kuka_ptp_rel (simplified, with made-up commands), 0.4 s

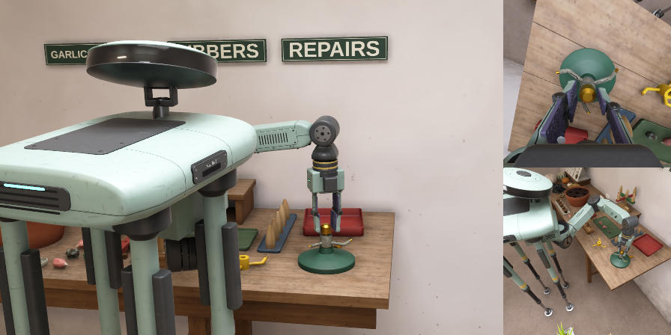R joints -35 108 74 111 67 97 -117, 615 -177 109, 0 0 -100, -60 80 0, 35. Torso joints 595. Base. Camera -980 -735 720, 87 42 -26, 42 -91 -4

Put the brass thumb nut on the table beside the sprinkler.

PTP_REL {A1 0.60, A2 -2.44, A3 -1.56, A4 0.35, A5 1.82, A6 2.09, A7 41.01}
SET_torso({t1 -0.8})
